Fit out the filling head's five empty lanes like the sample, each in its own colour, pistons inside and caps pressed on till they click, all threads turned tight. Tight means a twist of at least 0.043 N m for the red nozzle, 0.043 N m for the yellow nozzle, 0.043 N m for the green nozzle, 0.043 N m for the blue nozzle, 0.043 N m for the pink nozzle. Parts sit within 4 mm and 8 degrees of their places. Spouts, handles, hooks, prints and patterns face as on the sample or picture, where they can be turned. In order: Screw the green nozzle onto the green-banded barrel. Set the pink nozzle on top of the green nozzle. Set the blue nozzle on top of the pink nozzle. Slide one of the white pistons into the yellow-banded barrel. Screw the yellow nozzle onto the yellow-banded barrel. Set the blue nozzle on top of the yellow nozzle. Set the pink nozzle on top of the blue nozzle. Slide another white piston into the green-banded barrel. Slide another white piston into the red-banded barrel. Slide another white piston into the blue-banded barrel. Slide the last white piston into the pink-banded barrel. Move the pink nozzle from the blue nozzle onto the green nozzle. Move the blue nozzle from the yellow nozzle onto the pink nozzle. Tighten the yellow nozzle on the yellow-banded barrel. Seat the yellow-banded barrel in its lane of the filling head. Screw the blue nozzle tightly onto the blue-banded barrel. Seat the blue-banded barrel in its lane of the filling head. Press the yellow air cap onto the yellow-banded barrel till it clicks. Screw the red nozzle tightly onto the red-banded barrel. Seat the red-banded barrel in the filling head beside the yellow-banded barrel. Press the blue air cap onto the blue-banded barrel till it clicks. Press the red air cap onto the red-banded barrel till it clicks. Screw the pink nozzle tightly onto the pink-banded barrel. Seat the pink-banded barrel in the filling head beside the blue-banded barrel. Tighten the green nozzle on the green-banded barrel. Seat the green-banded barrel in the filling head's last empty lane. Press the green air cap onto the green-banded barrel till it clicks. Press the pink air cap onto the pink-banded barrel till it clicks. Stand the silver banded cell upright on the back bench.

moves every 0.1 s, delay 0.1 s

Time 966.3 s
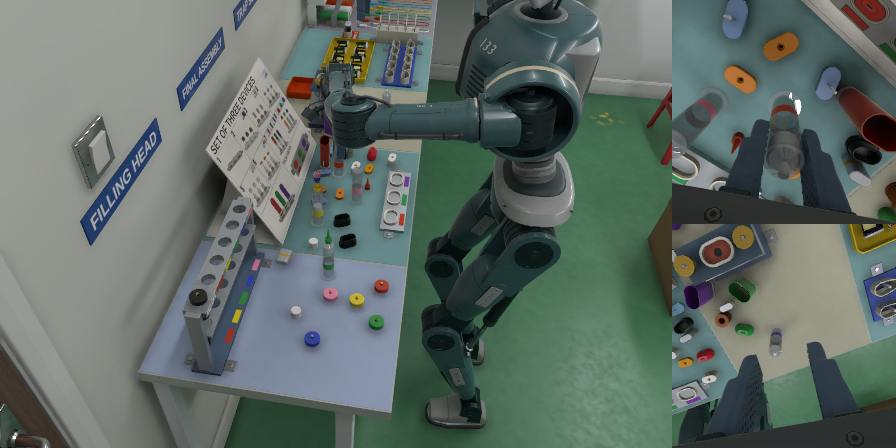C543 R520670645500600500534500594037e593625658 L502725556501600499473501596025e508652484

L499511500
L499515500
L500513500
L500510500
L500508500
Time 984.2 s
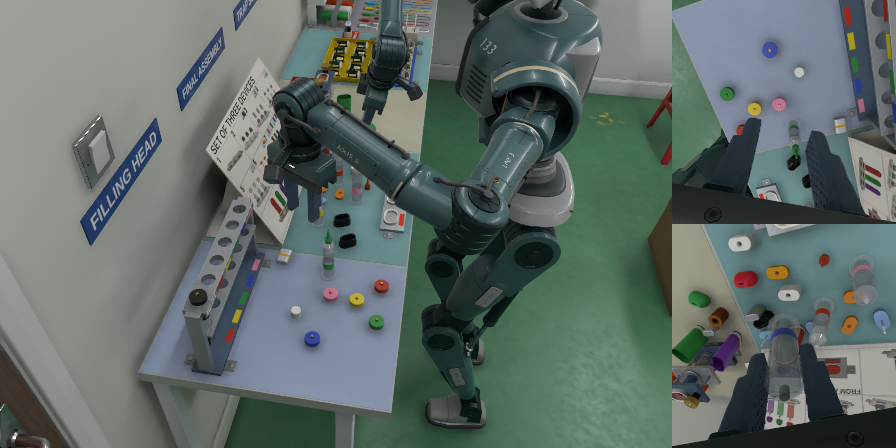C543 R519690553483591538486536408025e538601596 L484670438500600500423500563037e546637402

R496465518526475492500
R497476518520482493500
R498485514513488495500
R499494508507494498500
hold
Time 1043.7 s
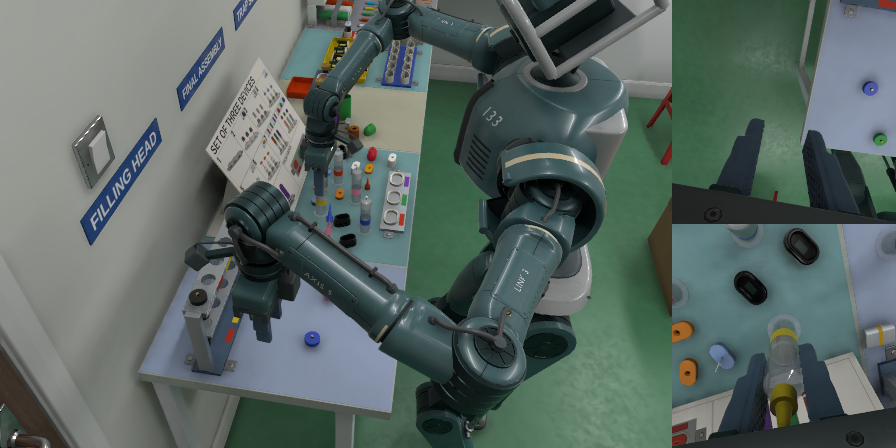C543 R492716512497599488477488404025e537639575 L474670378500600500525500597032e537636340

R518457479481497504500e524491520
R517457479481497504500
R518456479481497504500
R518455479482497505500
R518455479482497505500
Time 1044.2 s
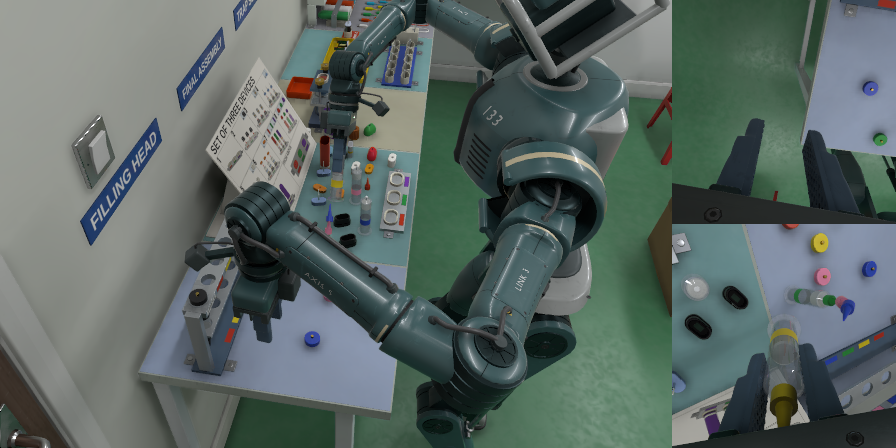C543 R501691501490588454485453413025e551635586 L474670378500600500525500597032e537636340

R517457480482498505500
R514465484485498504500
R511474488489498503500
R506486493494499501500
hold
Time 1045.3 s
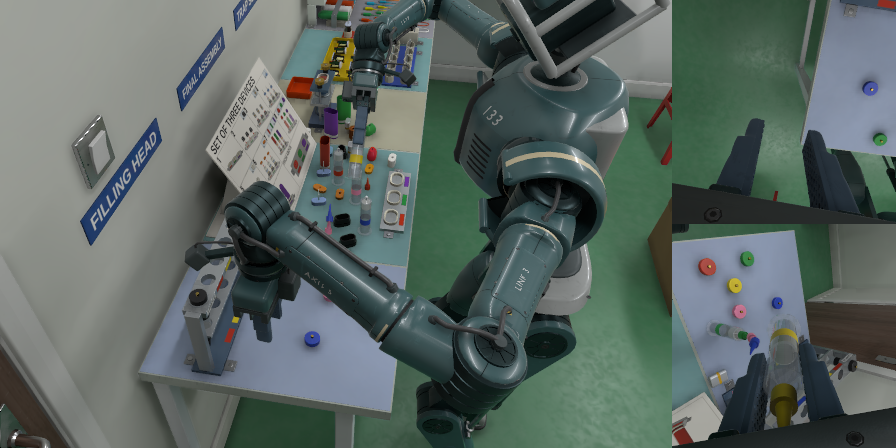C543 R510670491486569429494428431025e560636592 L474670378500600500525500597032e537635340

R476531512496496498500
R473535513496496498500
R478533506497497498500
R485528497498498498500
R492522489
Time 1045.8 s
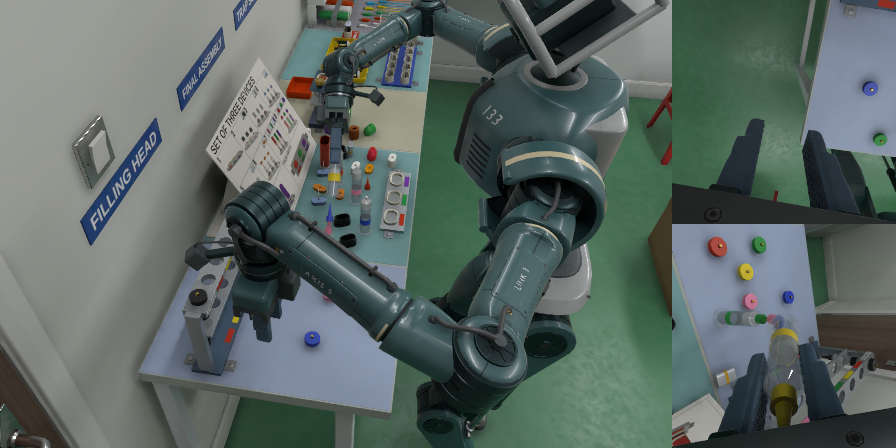C543 R498687495494565424495424436025e556646590 L474670378500600500525500597032e537635340

R497517484
R499513484e489501493
R499511487
R499508490501500500500
R500507492503500500500
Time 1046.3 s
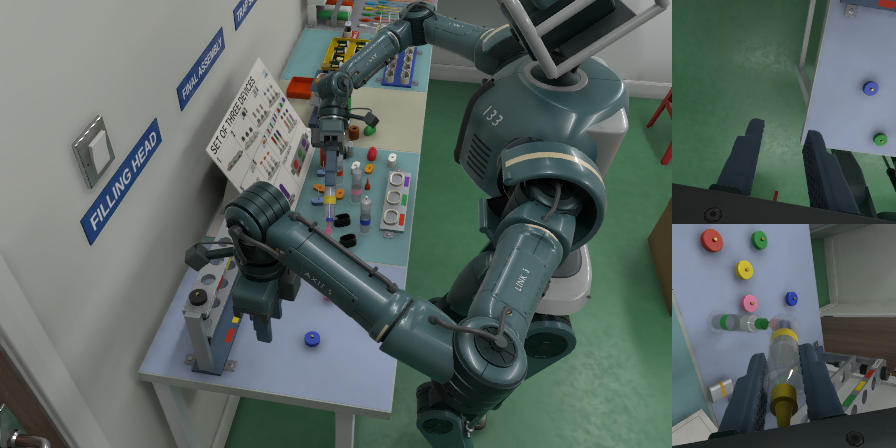C543 R496695488494565424495424436025e550649585 L474670378500600500525500597032e537636340

R501504492508501501500
R502502493511503502500
R502503496509502501500
hold
hold
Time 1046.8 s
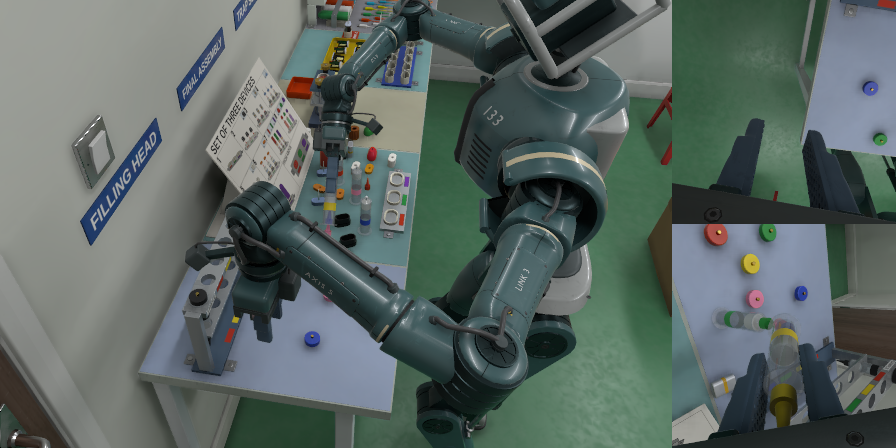C543 R496696484491572431495431428025e545645582 L474670378499600500525500597032e537636340

hold
hold
R501504497509502500500
R501504494515504500500
R501504493515503500500
R501505493513502500500
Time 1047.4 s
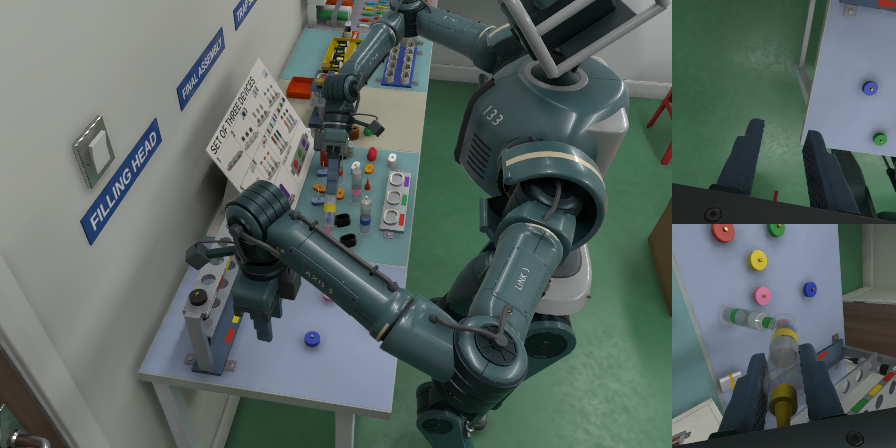C543 R497696483489579439493438422025e542640579 L474670378499600500525500597032e537636340

R500506494510502499500
R499507495508502499500
R499508496507501498500
R499509496507500498500
R499508496507500498500
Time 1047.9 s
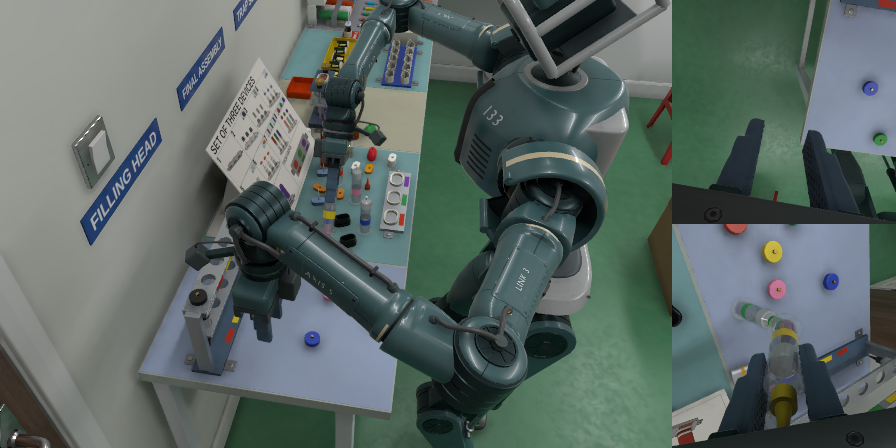C543 R496697480488587453490451413025e535635572 L474670378499600500525500597032e537636340

R499507496507500498500
R500506496507500498500
R500506497508500498500e490491484
R499506497508500498500
R499505497507500498500
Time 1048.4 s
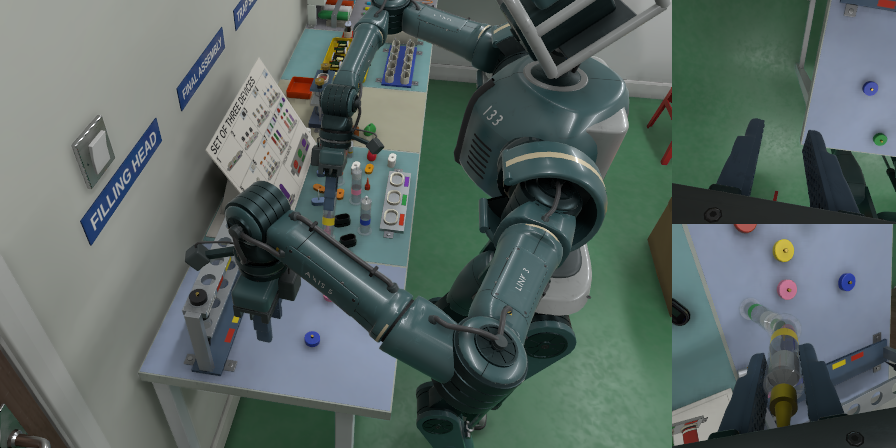C543 R496700477491592463488462408025e530632565 L474670378499600500525500597032e537636340

R500505497506500498500
R500505498506500498500
R500505499505500499500
R500506499504500499500
hold
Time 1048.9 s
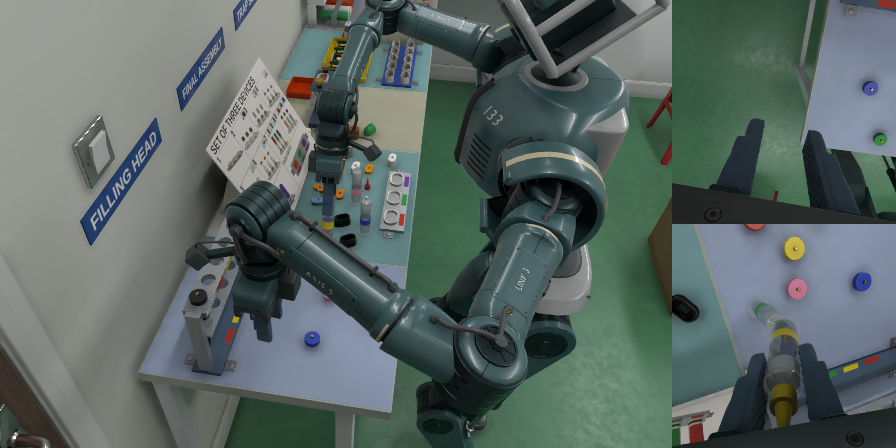C543 R495700475493596472488472405025e526629558 L474670378499600500525500597032e537635340

hold
hold
R501499504499500499500
R501492508496500499500
R502486510491500501500
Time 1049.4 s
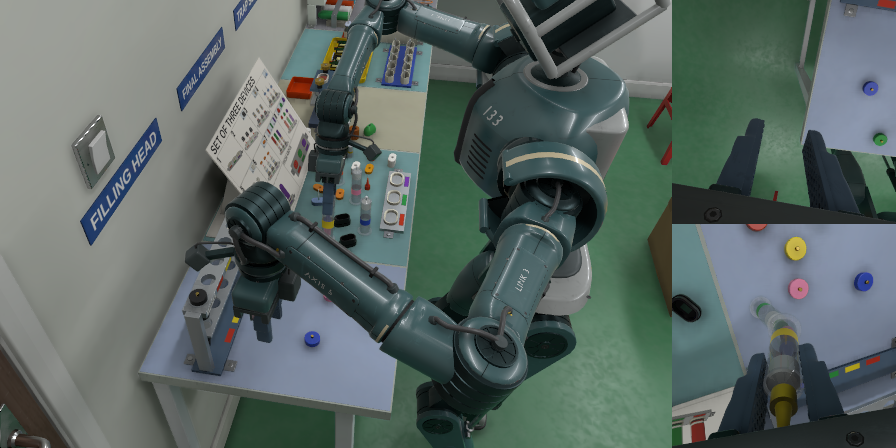C543 R495700476494596471487471405025e526629559 L474670377500600500525500597032e537636340

R503486512488500503500
R503488513487500503500
R503491514486500503500
R504491515486500503500
R505490517487500503500
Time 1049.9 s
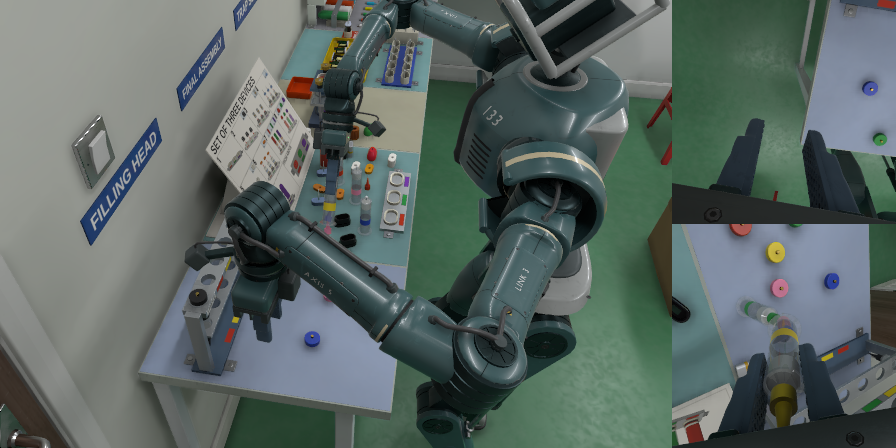C543 R497693483489586450490449415025e537633574 L474670378500600500525500597032e537636340

R505485521490500503500
R505483524494500501500
R502488524500500499500e518494512
R497501522507501497500
R491523522514502495500
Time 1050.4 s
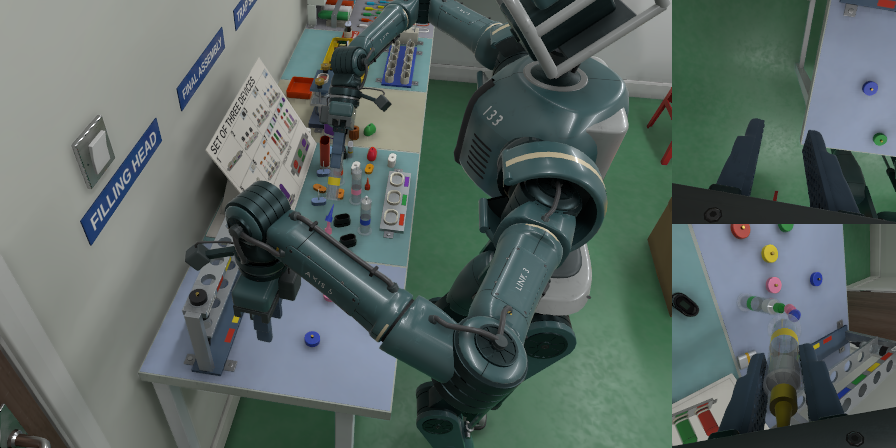C543 R499686495486580442491440420025e552636587 L474670378500600500525500597032e537636340

R487542523519503493500
R486550524521504493500
R487549524522504494500
R487549524522503494500e472502474
R487546523521503495500
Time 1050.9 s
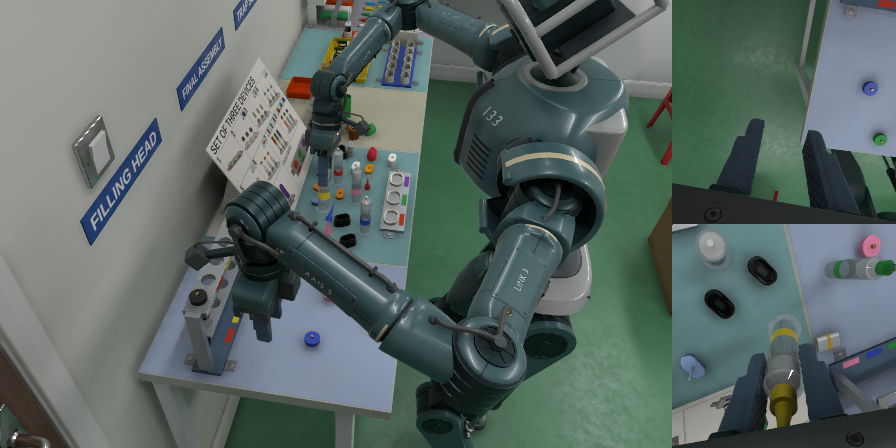C543 R492710508496597475480474406025e542636579 L474670378500600500525500597032e537636340

R488538520518503496500
R492528515514503497500
R496515508
R499504502502500500500
hold
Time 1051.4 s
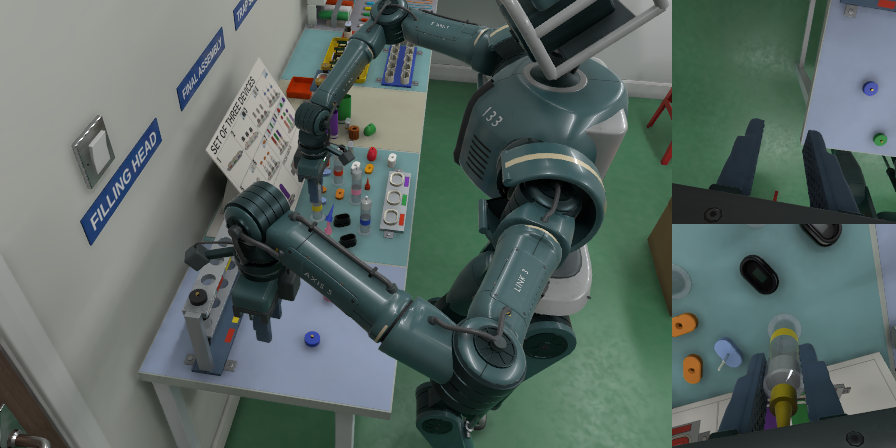C543 R488726517501600499474500403025e532640569 L474670378500600500525500597032e537636340

hold
hold
hold
R500507499
R501514499
R501515500
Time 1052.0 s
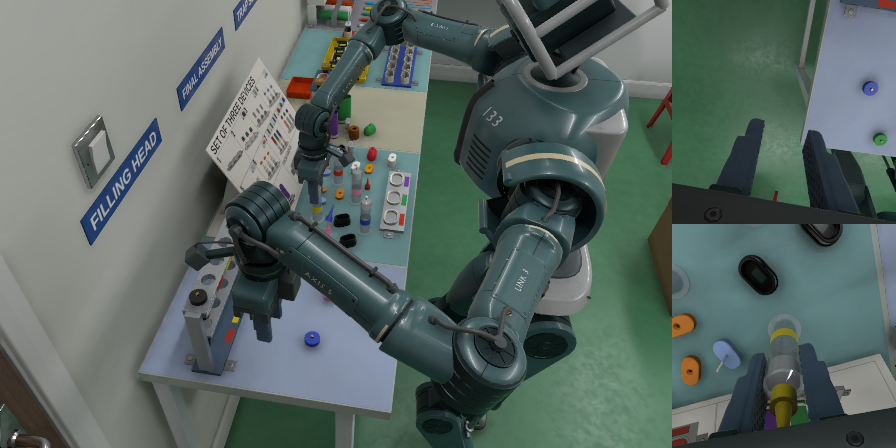C543 R488727516501600500475500403025e531640568 L474670378500600500525500597032e537636340

R500511500
R500506500
R500506501500500499515
R500506501
hold
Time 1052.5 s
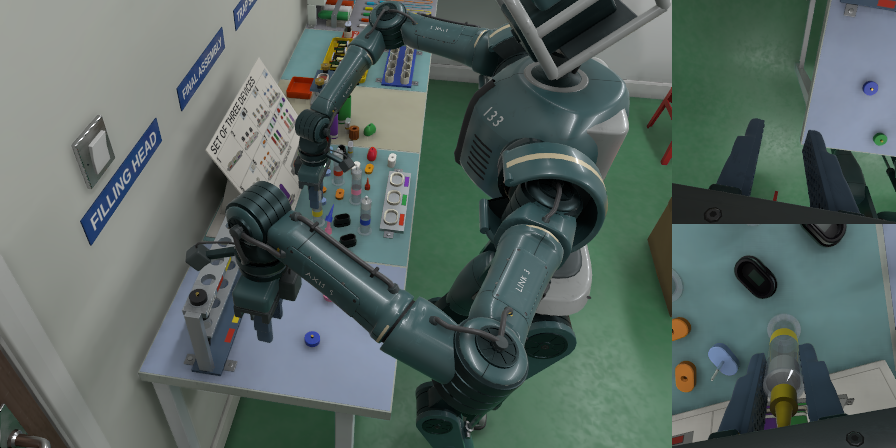C543 R488731516502600500475501403034e531643567 L474670378500600500525500597032e537636340

hold
hold
hold
hold
hold
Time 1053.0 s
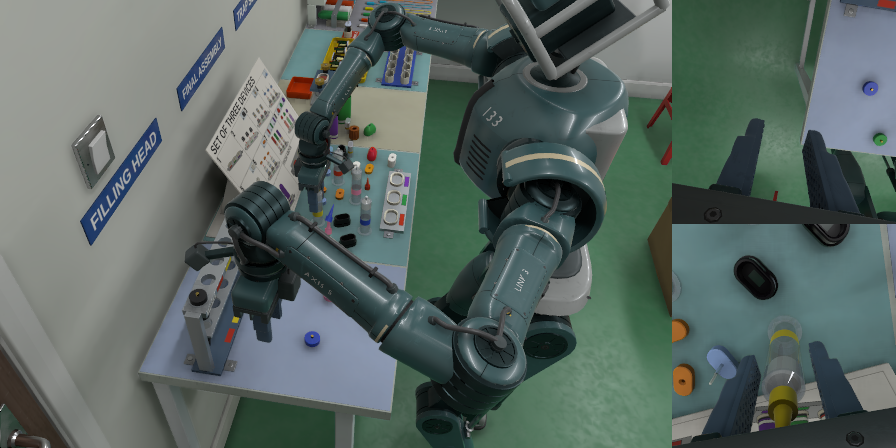C543 R488731516502600500475500403040e531643567 L474670378500600500525500597032e537636340

hold
R500489500 L502496509505495499500
R500478500 L504491519510488497500
R500472500 L507485529515481495500e499494501
R500471500 L509481538520476492500
R499470500 L511478544523473489500
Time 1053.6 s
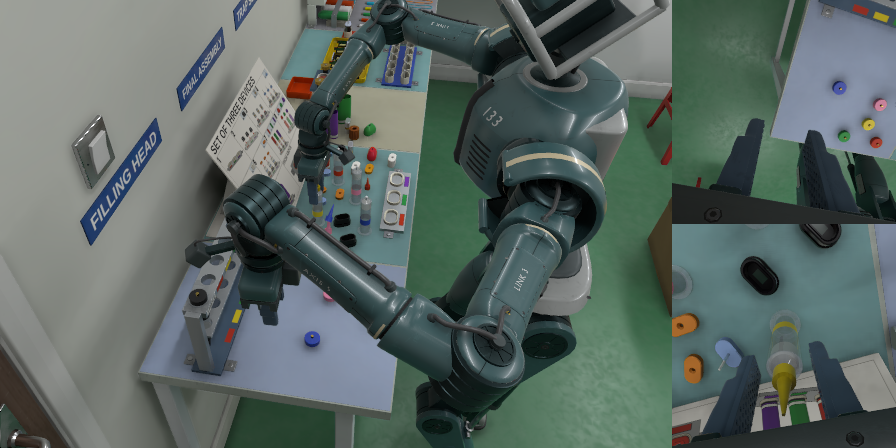C543 R488723516502600500475500403040e532639569 L476666385503599514508486599032e536635341

R500470500500500500490 L512476547525471485500
R501474499500500501500 L512475548525471481500
R501480499500500502500 L512476549524473479522
R500488500 L512482551524475475500
L512488552525476472500
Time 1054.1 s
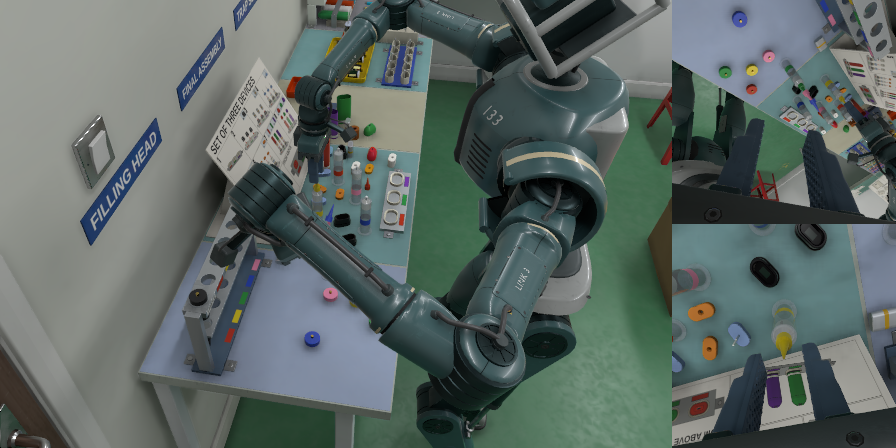C543 R488709516500600500475500403030e534631571 L482653411510580559450453573035e536635341

L512496551525479469500
L512503550524482468500
L512507549522485467500e498510500
L511508546521489467500e495510502
L509507536517493473500e493512504
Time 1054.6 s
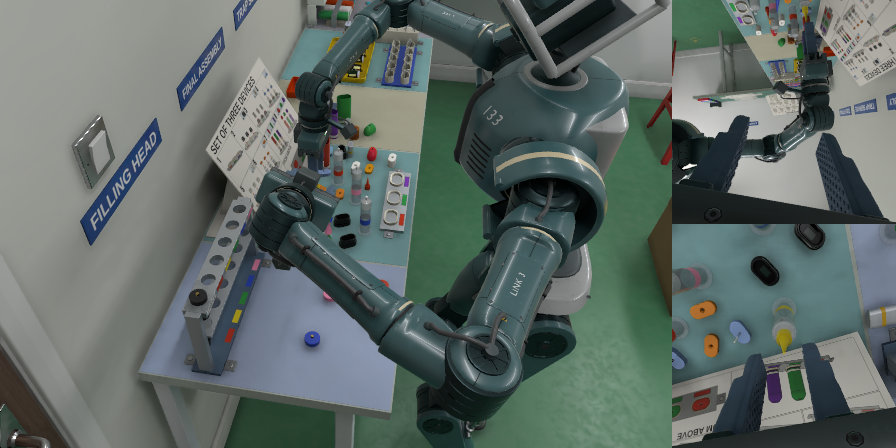C543 R488707516500600500475500403030e534631571 L489652441517534593405481525054e535641341

L507506527513496479500e492522506
L506505524511497483500e493531507
L505505521510498485500e494532508
L504503517509499487500e496529508
L502502511505499491500e498518505
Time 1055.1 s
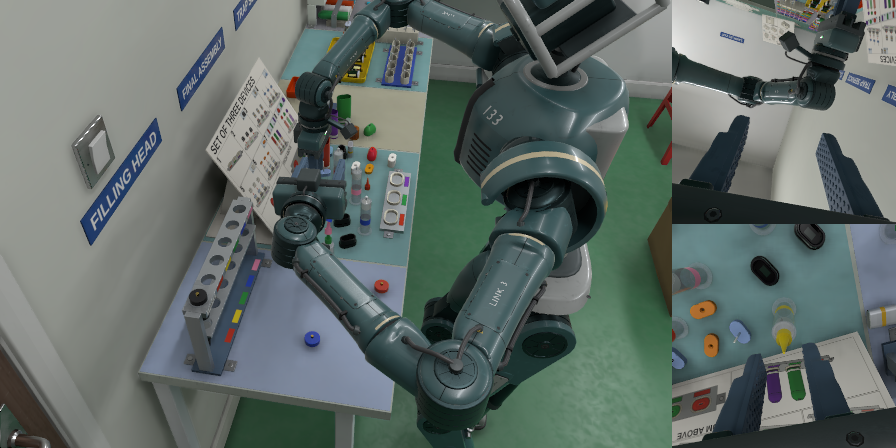C543 R488708516500600500475500403030e534631571 L493654455518507598402510517054e532652344

L501501504502500496500e499509503
Le500501500
hold
hold
R500508499
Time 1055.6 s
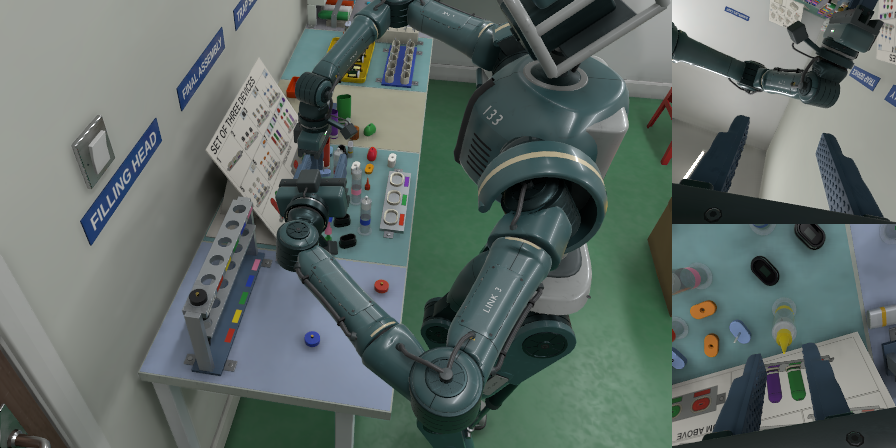C543 R488708516500600500475500403030e534631571 L493655457517500598403518517054e532657345

R501516499
R501519500501501500500
R500517500
R500516499500500500500
R500515500500499500479
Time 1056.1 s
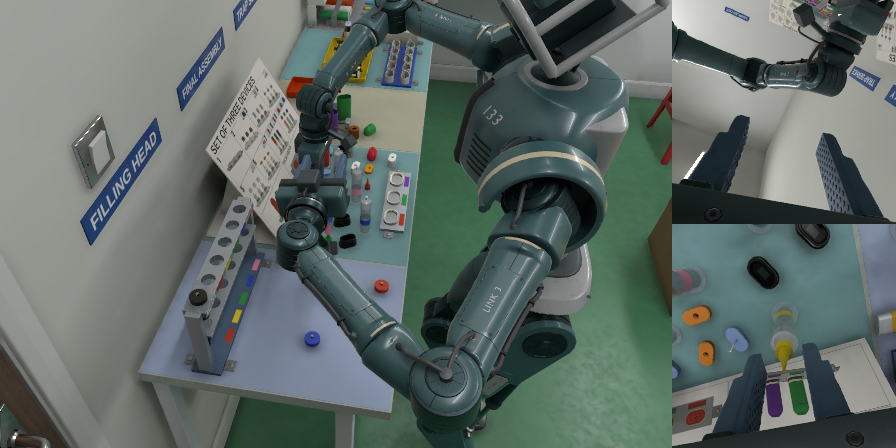C543 R488715516500600500474500404030e533635570 L493655457517500598403518517054e531657345

R500510500
R500503500e500498500
Re500497500
hold
hold
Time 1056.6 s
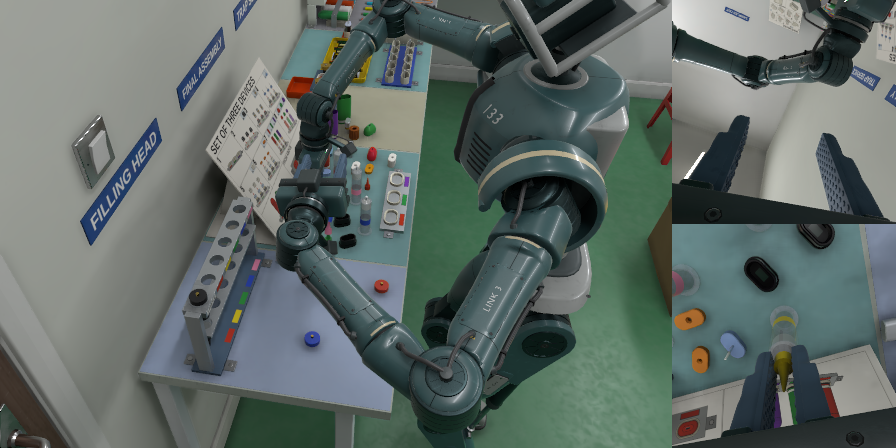C543 R488719516500600500475500403014e532636569 L493655457517500598403518517054e532657345

hold
hold
R500488500499501500500 L500500500501500506500e501509501
R500476499497501501500 L500500500502500512500
R500467496489502502500 L501500500503500517500e502515503
R501463493481503502500 L500499500503500519500e503518504
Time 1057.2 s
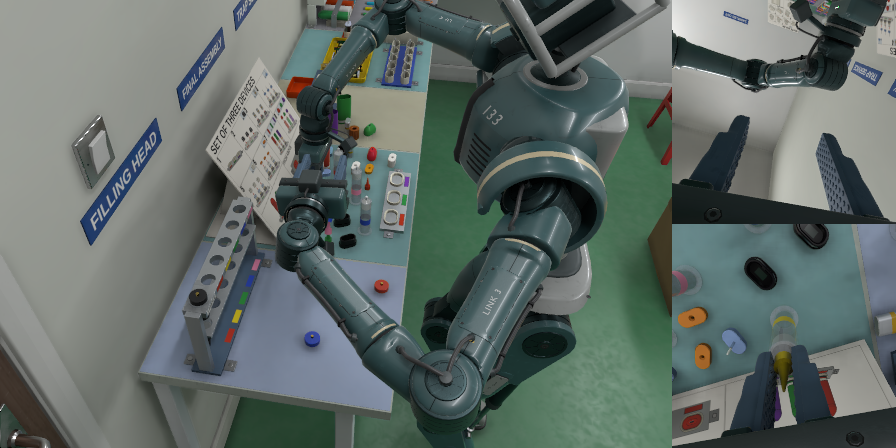C543 R488714516499600498474498404014e534634571 L493655457517500598402509517054e532659346

R501458491473504503500 L500500501503500516500
R501454489468505503500 L500500500502500512500e502513504
R502452489467505503500 L500500500501500506500
R501451489467505502500e532509522
R502451488466505501500
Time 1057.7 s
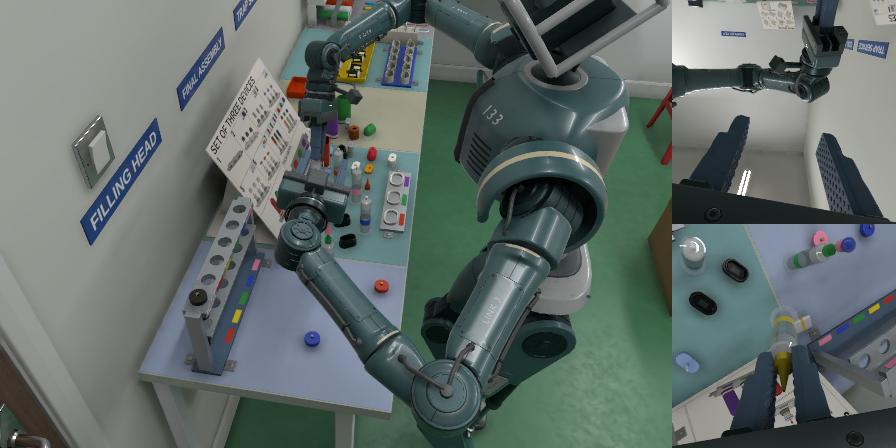C543 R489690511491586450468450419014e551636586 L493655457517501598403483517054e533667348

R503452487466504501500 L500500500500500500500
R507455485466503501500
R511459481466503501500
R516466476466502500500
R518472474468501500500
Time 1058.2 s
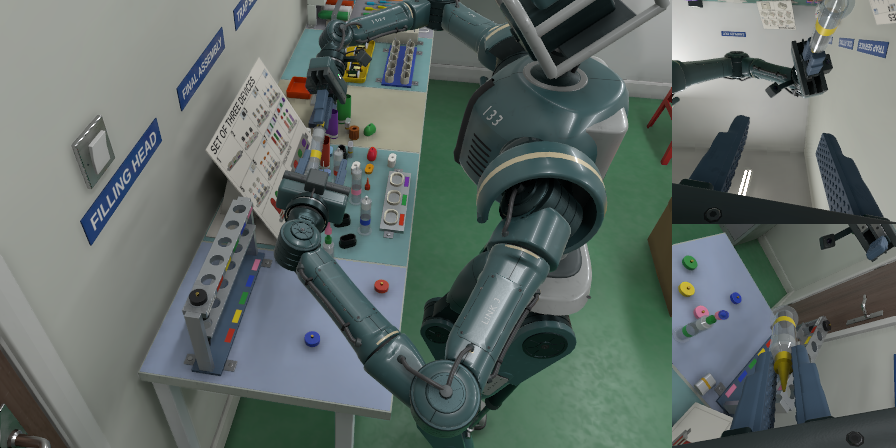C543 R493663501483534407466410473014e566648594 L493655457517501598403483517054e533667348

R516480477475501500500
R513488482482500499500e504516499
R508494490490500499500
hold
hold
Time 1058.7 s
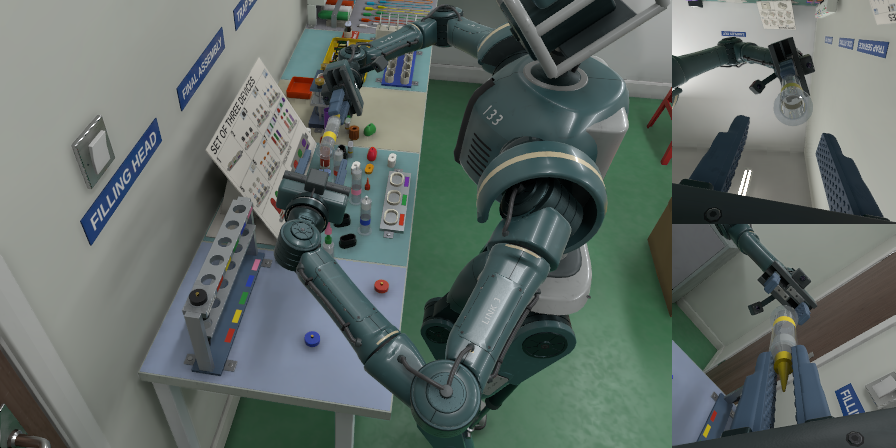C543 R499655493482500402466406506014e568655593 L493655457517501598403483517054e533667348

hold
L499503510500500500496
L498506520501499500500e490516515
L499504522e490517516
L501502518500500500477e491509512
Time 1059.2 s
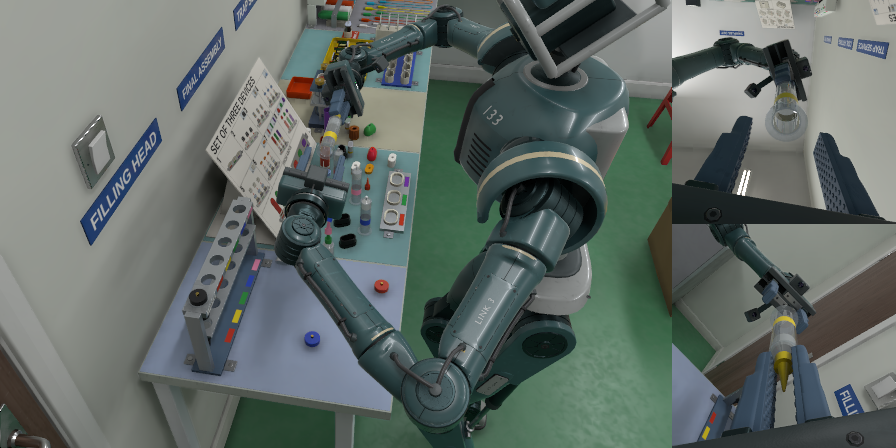C543 R499655493482500402466406506014e568655593 L493657463517500599403483516050e531670351

L501500510
hold
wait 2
L500500500
R500500500500499498500 L500500500501499502490
R500500500498499489500 L500500500502499511500
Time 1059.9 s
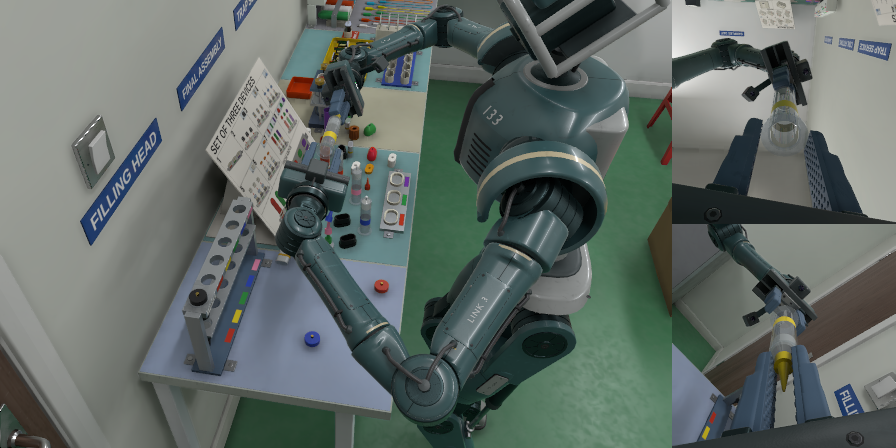C543 R499655493482500402466406506014e568655593 L493657467517500599403483517035e528672354

R500500499496500478500 L499500500504500523500
R500500500494500466500 L499500500506500535500
R501500500492500456500 L500500501508500543500
R501500500492500453500e498488501 L500500501509500547500e503514507
R500500500492499452500 L499500500509500548500
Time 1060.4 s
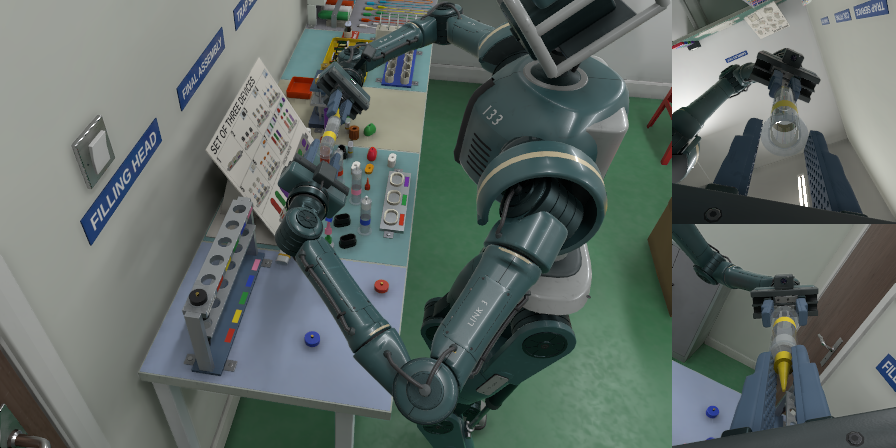C543 R499655493482499402425435514014e568653594 L493657467517500599424437513035e529678357

R500500499491499451500 L499500500509499548500
R500500500491500452500e499489501 L499500500509499548500
R501500500492500452500 L500499500509500549500
R500500500492499452500 L500499500509500549500
R500501500492499452500 L499500500509500548500
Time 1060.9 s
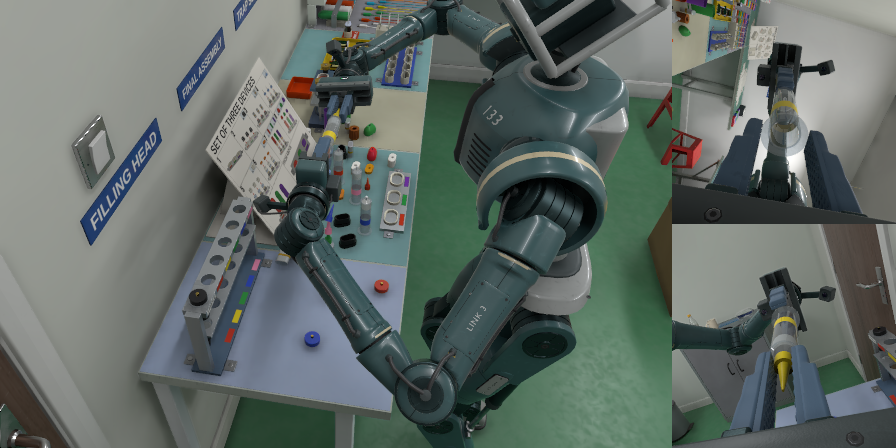C543 R499655492481498402404522518014e567646594 L493657467517500599505400499035e531686362

R500501500492500452500e498486500 L500500501509500548500e503513513
R500500500492500451500 L500499500509500548500
R500500500492500452500 L500499500508500548500
R499501500492500453500 L500500500508500548500
R500501500492500452500e498485499 L500500500509500548500
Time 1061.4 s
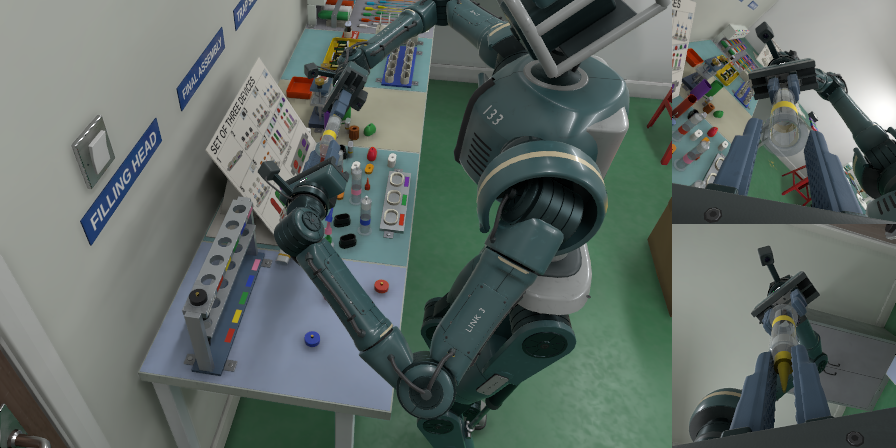C543 R499655492481499402461592507014e566640594 L493657467517500599582444486035e532694370

R500500500493501452500 L500500500509500548500
R500500500493501452500 L499500500508500549500
R500501500492500452500 L499500500508499548500e501508511
R500500500491500451500e497485497 L499500500509499548500
R500500500492500452500 L500499500509499548500
